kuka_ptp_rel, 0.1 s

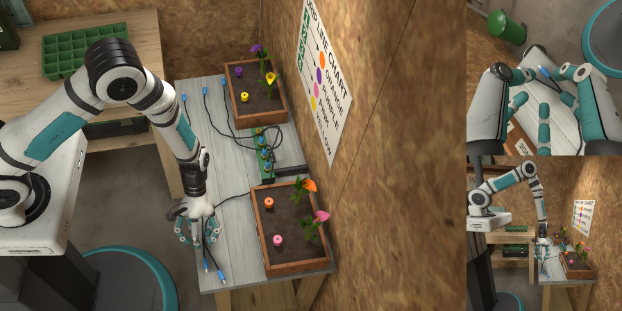R joints -23 51 117 -55 38 -11, 453 30 107, 2 -54 -84, 8 84 -54, 51, tips 0 -33 146, 31 -11 146, 20 27 146, -20 27 147, -32 -10 146. Torso joints 871. Base. Camera 573 -483 1342, -1 54 -84, 100 0 -2

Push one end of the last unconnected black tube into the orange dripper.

PTP_REL {A1 -1.53, A2 3.16, A3 -1.14, A4 -3.78, A5 2.51, A6 1.01}
GRIP(50.5)
